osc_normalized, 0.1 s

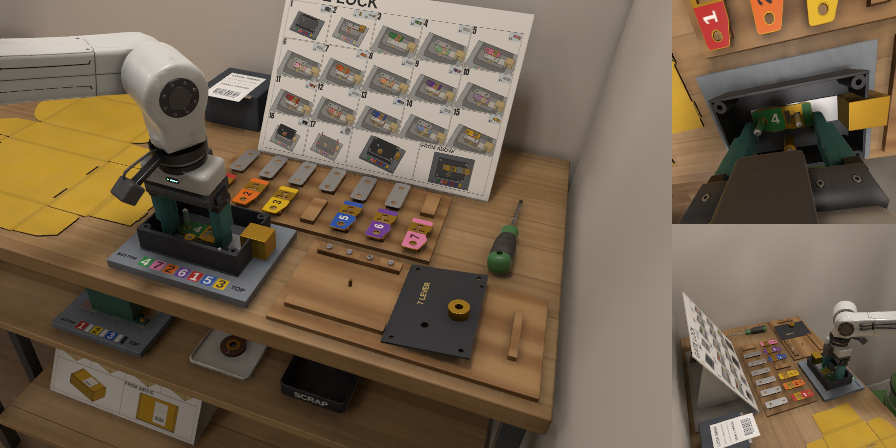R 645 115 887, 10 2 -100, 7 -100 -1, 73. Base. Camera 155 -299 1368, 74 31 -60, 41 -91 4

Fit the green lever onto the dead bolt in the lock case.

[0.000, 0.000, 0.000, 0.000, 0.000, 0.000, -0.88, 0.000, 0.000, 0.000]
